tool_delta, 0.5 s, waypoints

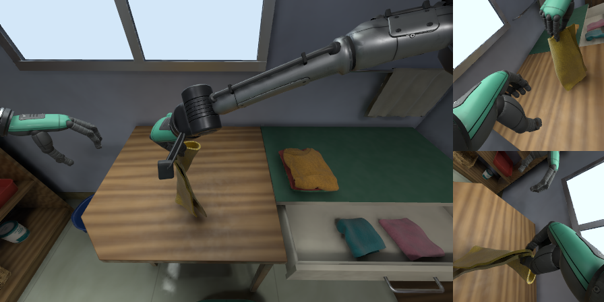R -130 334 339, 5 94 34, -93 -8 37, 0, tips 16 35 125, 17 50 124, 7 45 63, -10 43 56, -22 42 51. L -376 334 336, 26 97 1, -73 20 -65, 60, tips 15 -9 125, 21 -84 125, 4 -84 125, -13 -84 121, -28 -87 109. Base. Head 0 41. Camera 1376, 0 70 71, 100 0 0

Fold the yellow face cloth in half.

R483534481503500508500t504538481i506470481m500500500r500500500l501499501 L500500500500500500501t500499500i500500500m500500500r500500500l500501500 B500500500
